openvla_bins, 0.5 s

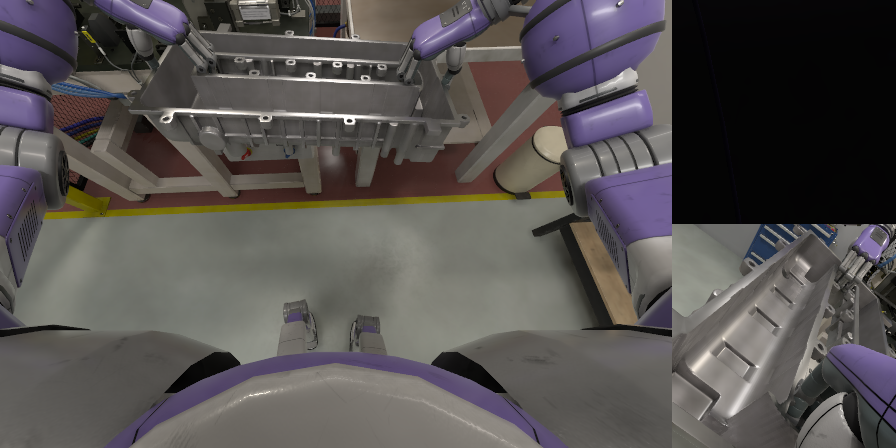R 162 -257 446, -1 35 94, -100 -1 -1, 33, tips 19 9 125, 20 56 123, 4 58 122, -12 59 120. L -270 -267 428, 0 38 93, -100 1 0, 58, tips 16 0 124, 21 -73 125, 4 -74 124, -13 -74 121. Base. Head 0 69. Camera 1365, 0 -36 -93

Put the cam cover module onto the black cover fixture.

128 128 128 128 128 128 48 128 128 128 128 128 128 128 128 128 128 128 128 128 128 128 128 128 128 114 128 128 128 128 128 128 128 128 128 128 128 128 82 89 83 128 128
